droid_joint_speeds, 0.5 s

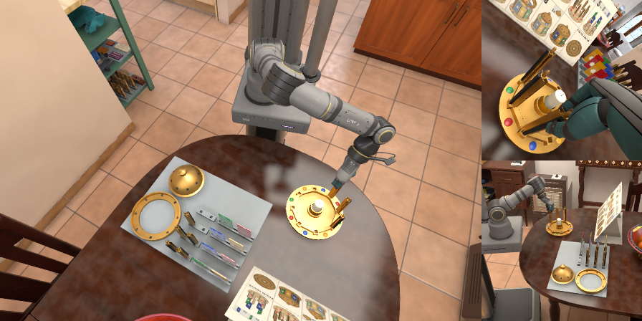R joints -11 63 65 102 -90 90 142, 363 308 128, -1 1 -100, 81 -58 -1, 3, tips 13 28 105, 13 49 106, 6 38 54. Torso joints 581. Base. Camera 776 93 918, -48 -13 -87, -22 97 -2

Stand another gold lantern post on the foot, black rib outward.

[0.00, 0.00, 0.00, 0.00, 0.00, 0.00, 0.00, 1.00, -0.002, -0.017, 0.004, -0.002, 0.015, 0.004, 0.000, 0.000, 0.000, 0.000, 0.000, 0.000, 0.000]
